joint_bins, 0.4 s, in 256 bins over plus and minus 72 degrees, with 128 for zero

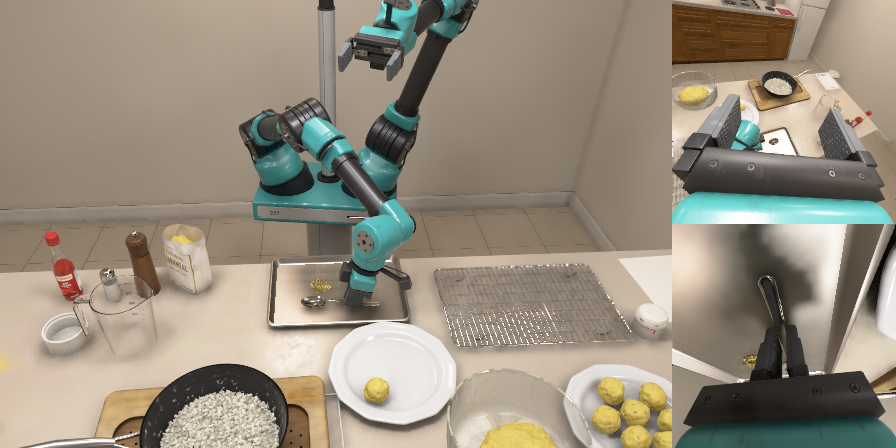R joints -36 69 59 -29 76 -47, 699 140 26, 1 -26 -96, 100 10 -1, 9. L joints -24 -4 114 -92 11 -101, 550 152 531, 92 -30 -24, -30 -95 4, 94. Camera 1651 209 926, -81 -9 -58, -10 99 -1

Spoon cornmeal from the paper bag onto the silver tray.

128 128 128 128 128 128 72 128 128 128 128 128 128 255
